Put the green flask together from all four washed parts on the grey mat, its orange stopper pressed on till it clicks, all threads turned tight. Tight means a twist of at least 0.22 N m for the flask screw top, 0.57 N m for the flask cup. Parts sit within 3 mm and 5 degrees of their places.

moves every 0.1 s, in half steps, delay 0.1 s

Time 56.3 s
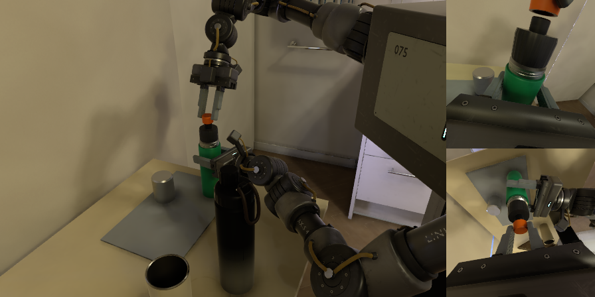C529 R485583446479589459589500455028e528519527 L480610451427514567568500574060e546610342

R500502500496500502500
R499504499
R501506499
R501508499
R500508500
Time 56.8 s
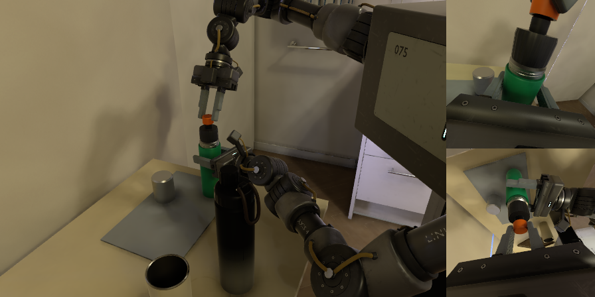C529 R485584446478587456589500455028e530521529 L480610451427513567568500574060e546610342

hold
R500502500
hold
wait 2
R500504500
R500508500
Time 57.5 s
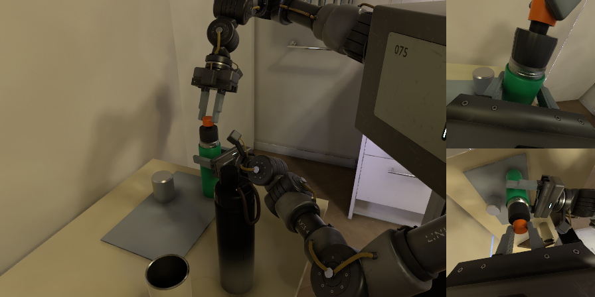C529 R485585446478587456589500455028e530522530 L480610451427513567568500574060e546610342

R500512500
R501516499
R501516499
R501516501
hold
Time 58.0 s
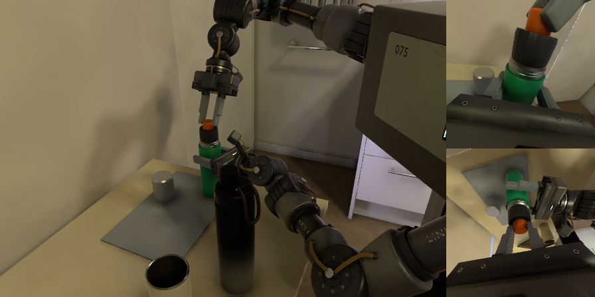C529 R485587446478587456589500455028e530523530 L480610451427513567567500574060e546610342

hold
R501510501
R501504501
R500498500
R500494500
hold
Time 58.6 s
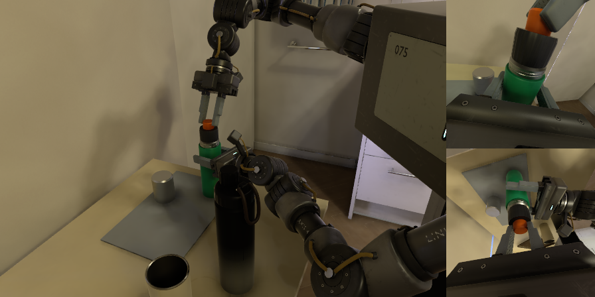C529 R485587446478587456589500455028e530523530 L480610451427514567568500574060e546610342

hold
hold
hold
R500498500
R500500500500500500518
hold
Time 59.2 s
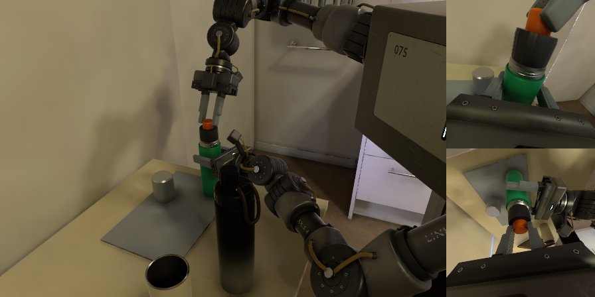C529 R485587446478587456589500455028e530523530 L480610451427513567568500574060e546610342

R503500500
hold
hold
R500500500
hold
hold
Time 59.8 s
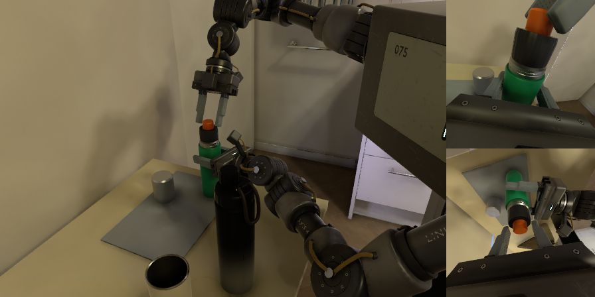C529 R485587446478587456589500455046e530523530 L480610451427513567568500574060e546610342

R497490500501498501500
R493476499504492504504
R481454497512476508500
R464438494520460513511e469448463
R449440491528440517500e457434444
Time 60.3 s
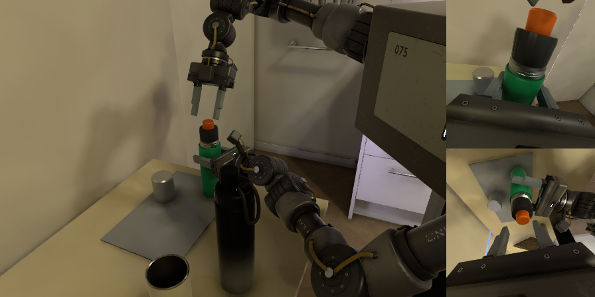C529 R482580446479589459594506467056e528520528 L480610451427513567568500574060e546610342

R439458490532428519506
R437498491535422518500
R439540493533418517506
R440572494530416514500e440498426
R442588492530416512506e439508422
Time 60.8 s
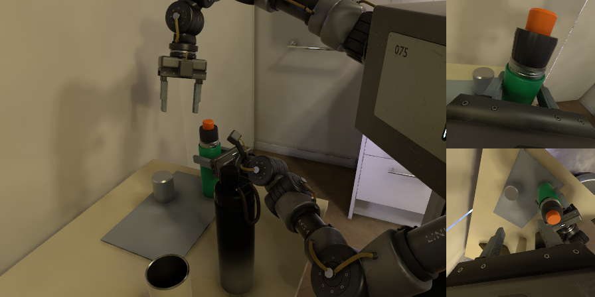C529 R466578444488596474590521538069e515508511 L480610451427513567567500574060e546610342

R442594492530414509500e438514413
R444596492527414506506e441522410
R455596496523414502500e448528414
R466598499523418499503
R482592502518434498500e465550441
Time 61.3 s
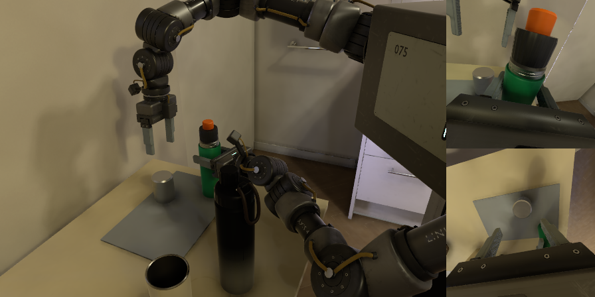C529 R452603442498600492534508594084e499512488 L480610451427513567567500574060e546610342

R493580502513450498500e476554464
R500556503506472500500e487536482
R501532501503490500500
R501514501
hold
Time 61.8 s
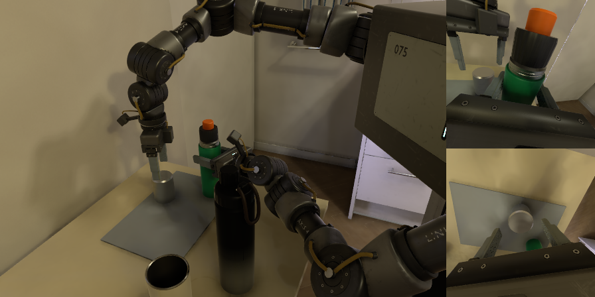C529 R451618443501600500503500600084e493521478 L480610451427513567568500574060e546610342

hold
R500500500
R501502499
R501514499
R500528500499500501500
R500544500
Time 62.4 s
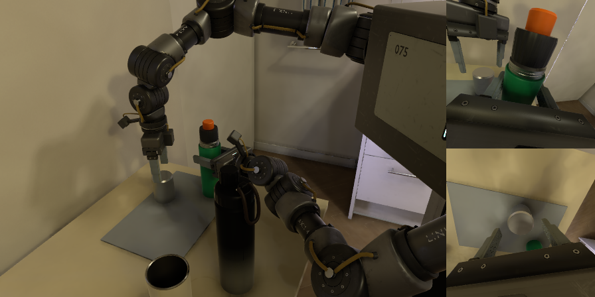C529 R451621443500600500503500600084e493523478 L480610451427513567568500574060e546610342

R500554500
R500544500
R501528499
R501512499
hold
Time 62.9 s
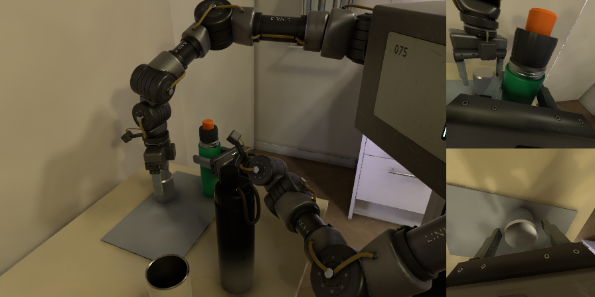C529 R451631443500600500503500600084e492530477 L480610451427513567568500574060e546610342

hold
R500498500500500500460
R500498500500500500460
R500500500500500500460
R500500500500500500460
R500500500500500500490
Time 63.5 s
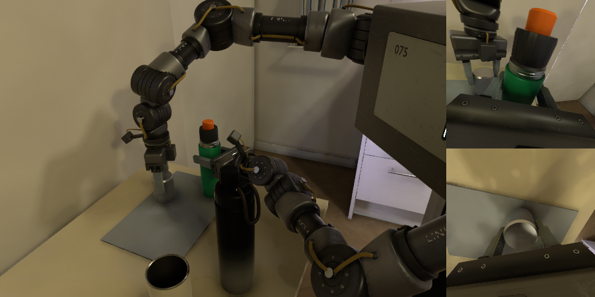C529 R451631443500600500503500600060e492530477 L480610451427513567568500574060e546610342

R500500500500500500490
R500498500500500500490
R500490500
R500476500500496500500
R501452499500480500500e506474511
R501430499500462500500e509462514
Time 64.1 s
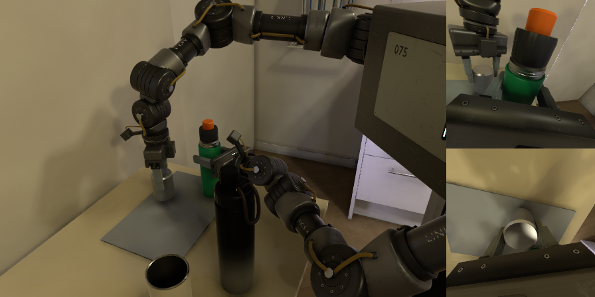C529 R450628443500600500500500600059e492529477 L480610451427513567568500574060e546610342

R500414500500440500500
R503408500501422499500
R511408500501414499500
R518408501500412500500
R530410506500410500500
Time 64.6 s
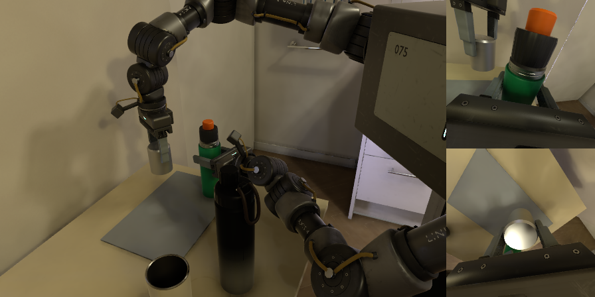C529 R452604442500600500440500580059e495514479 L480610451427513567568500574060e546610342

R538414506501412499500e536424514
R543414504501410499500
R544412505501410499500
R544414505501410499500
R544416505500410497500
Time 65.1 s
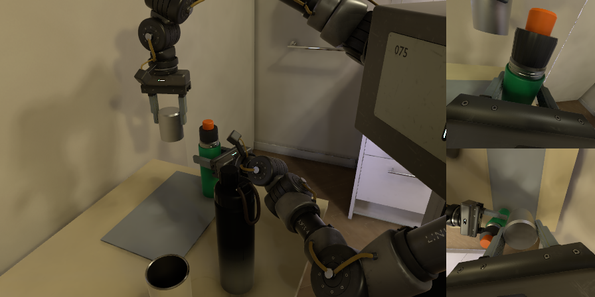C529 R462581444499600500401499510059e505494484 L480610451427513567568500574060e546610342

R546420507500410497500
R548430507500412500500e550442514
R557456506500410500500e545456519
R563486506501414499500e528490534
R558516508501428499500e511514538
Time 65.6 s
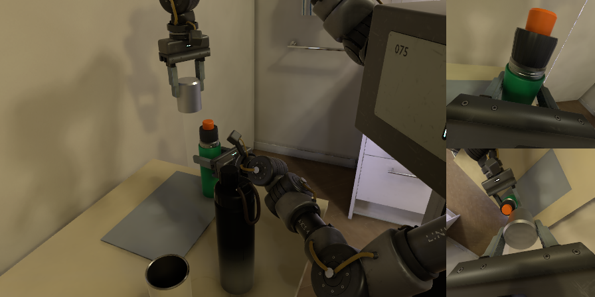C529 R476565445499600500426500433059e518479489 L480610451427513567568500574060e546610342

R546534507501446499500
R528532502499468499500
R513522498499486499500
R504510498
hold
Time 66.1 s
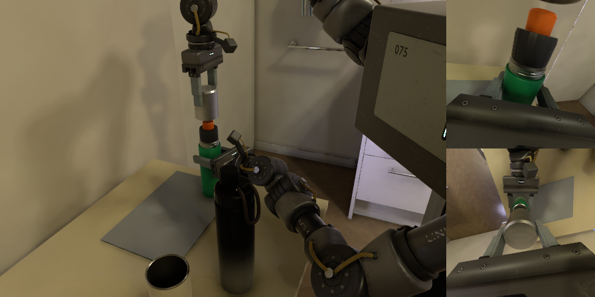C529 R485571446500600500453500412059e519483495 L480610451427513567568500574060e546610342

R500500500
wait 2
R500502500
R500506500
R503514500
R503522500
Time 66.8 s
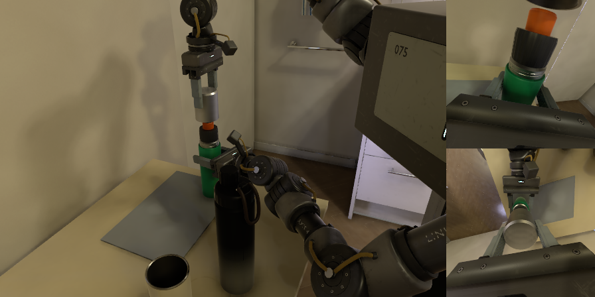C529 R484572447500600500453500412059e519484496 L480610451427513567568500574060e546610342

R501532499e483526506
R500538500e478536509
R500542500e479536508
R500540500
R501536499
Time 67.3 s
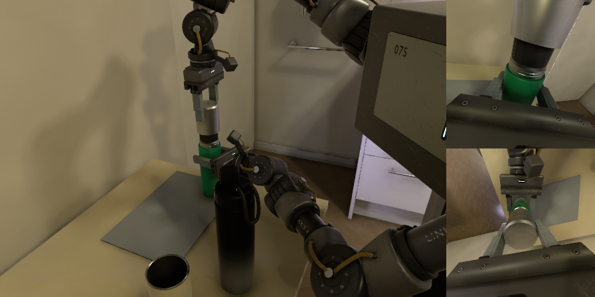C529 R485582447500600500453500412059e514491497 L480610451427514567568500574060e546610342

R501532499
R500526500
R500518500
R500512500
R500506500
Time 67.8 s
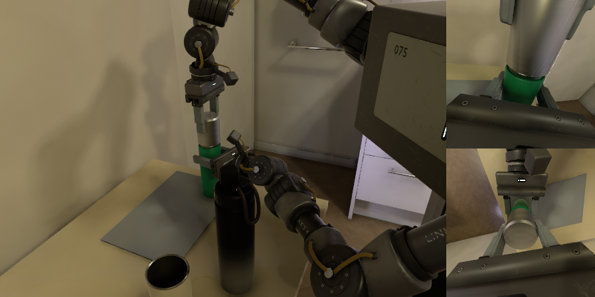C529 R485589446500600500453500412059e511495497 L480610451427514567568500574060e546610342

R500502500
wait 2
R500502500500524500500
R500502500500552500500
R500502500500580500500e499504501
R500502500500604500500
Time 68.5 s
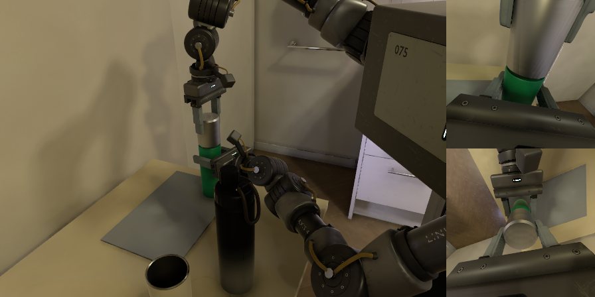C529 R485590446500600500438500421059e511497497 L480610451427513567568500574060e546610342

R500502500501614501500
R500502500501618501500e497506500
R500502500500616500500
R500502500500616500500
R500502500500616500500e497504500
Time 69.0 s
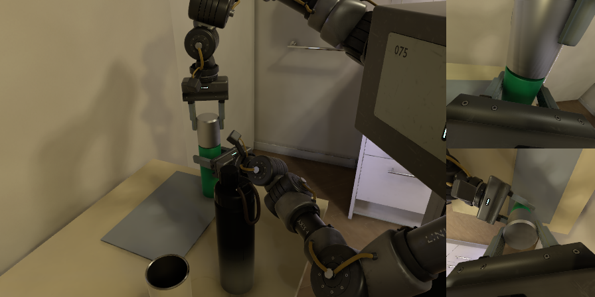C529 R485590446500600499401500511059e510498498 L480610451427513567568500574060e546610342

R500502500500618500500
R500502500500616500500
R500502500500616500500e497506500
R500502500500616500500
R500502500500616500500
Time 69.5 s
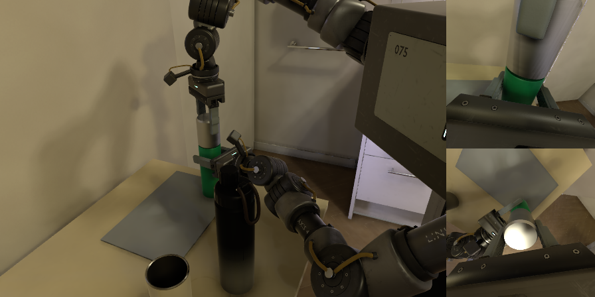C529 R485590446500600499462501593059e510500499 L480610451427514567568500574060e546610342

R500502500500616500500
R500502500500614500500e499504499
R500502500500614500500
R500502500500618500500
R500502500500616500500e497504500
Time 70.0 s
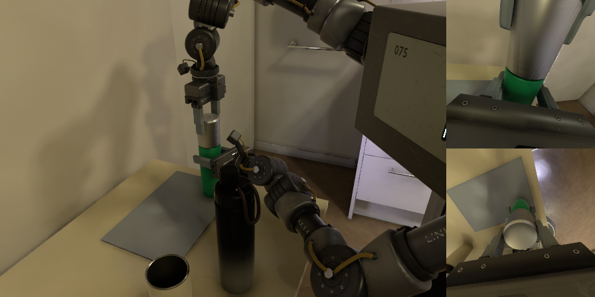C529 R485590446500600500563501578059e509502499 L480610451427513567568500574060e546610342

R500502500500614500500
R500502500500616500500e497502497
R500502500500616500500e503488494
R500502500500616500500
R500502500500616500500e500498500
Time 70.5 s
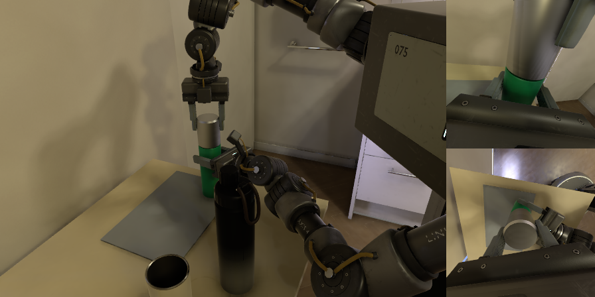C529 R485590446500600500598500483059e509502499 L480610451427513567568500574060e546610342

R500502500500616500500
R500502500500612500500
R500502500500592500500e499504501
R500502500500568500500
R500502500500536500500
